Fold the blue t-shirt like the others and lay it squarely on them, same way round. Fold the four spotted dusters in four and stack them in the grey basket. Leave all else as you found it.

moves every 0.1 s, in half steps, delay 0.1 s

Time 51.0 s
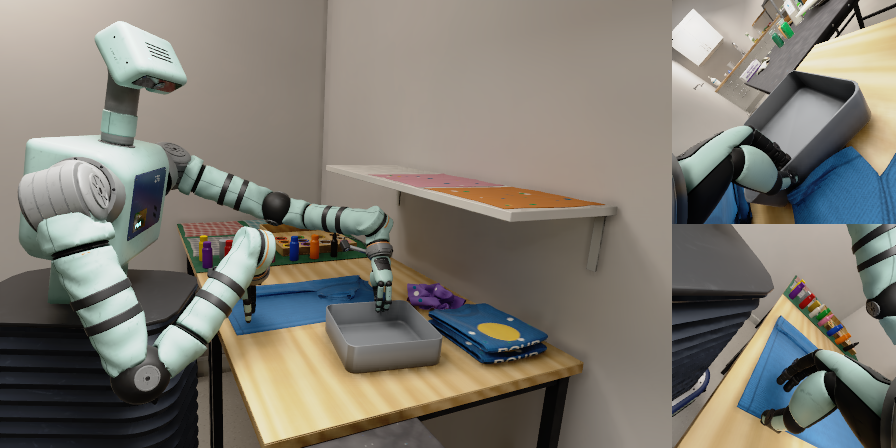C513 R454605482500600500484500599035t512516605i518563606m503563605e423603414 L529604496500600500474500597000t513467604i518456606m504455605e460558551

L492492488
L491490484500498500500
L488492479500496500500
L488496473500494500500
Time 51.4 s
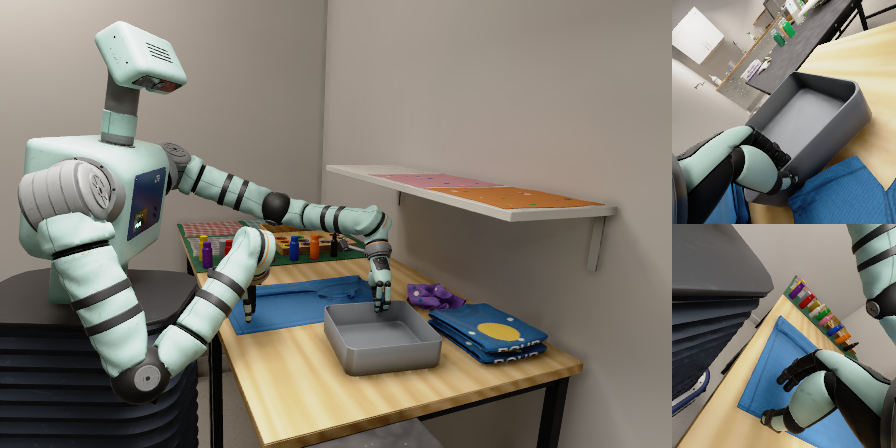C513 R454605482500600500484500599035t512516605i518563606m503563605e423603414 L527603491500600500471500596000t513467604i518456606m504455605e460559551

L488496473500494500500
L488496473500494500500
L488496473500494500500
L486496473500496500500
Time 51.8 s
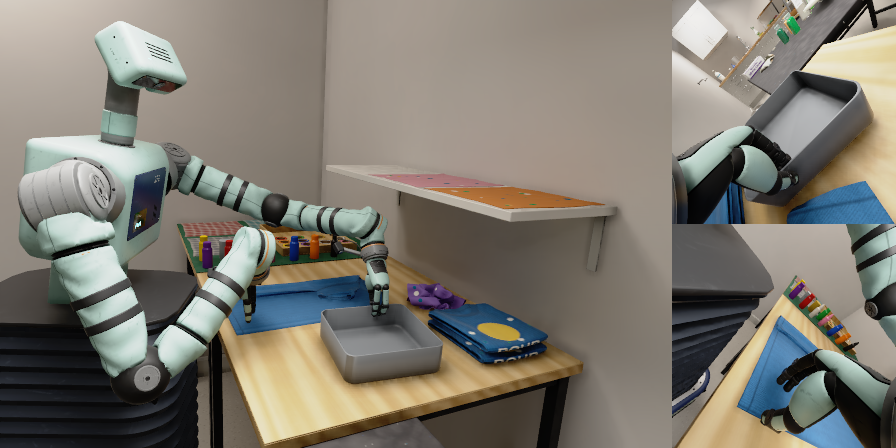C513 R454605482500600500484500599035t512516605i518563606m503563605e423603414 L525603486499600500467499595000t513467604i518456606m504455605e460559550

L486496473500496500500
L488496473500494500500
L489496474499494498500
L489496474499494498500
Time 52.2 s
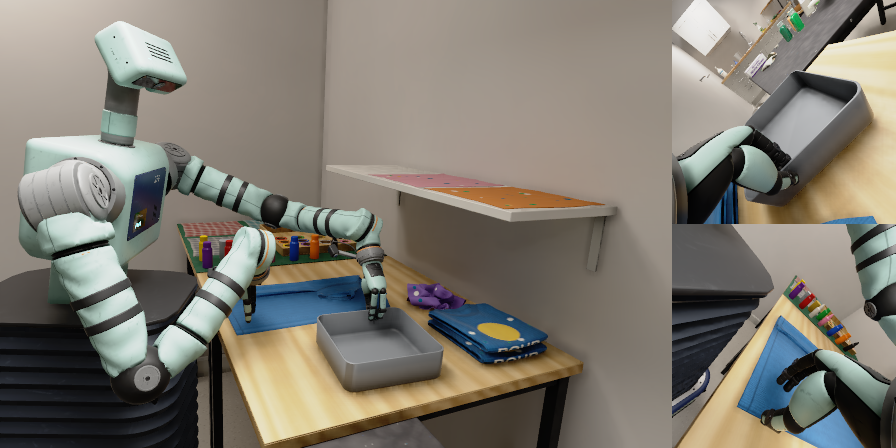C513 R454605482500600500484500599035t512516605i518563606m503563605e423603414 L523603480500600500464500593000t513467604i518456606m504455605e460560548

L489498476500496500500t502489496m500503499
L489500481500498500500
L492502486500498500500
L495502494
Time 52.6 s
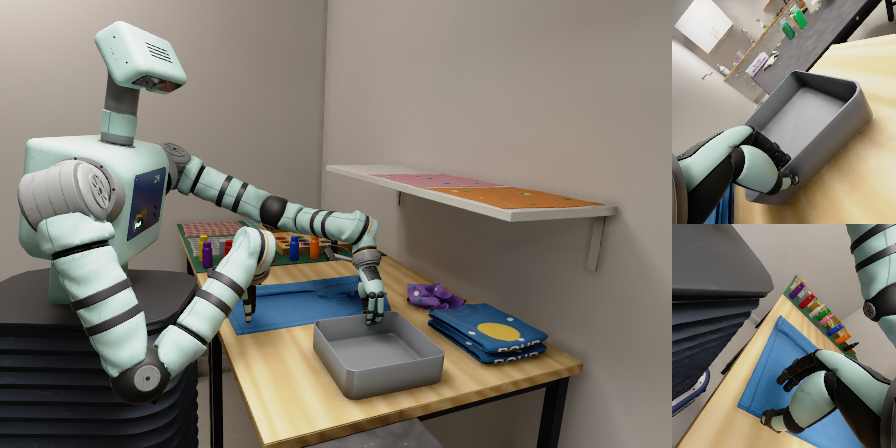C513 R454605482500600500484500599035t512516605i518563606m503563605e423603414 L521604476500600500461500592000t513467604i518456606m504455605e460561546

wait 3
Lt501494498i500504498m500502499
Lt500501500i500501500m500501500
Li500499500m500499500
Lt500501500i500498500m500498500
Lt500501500i500497500m500497500
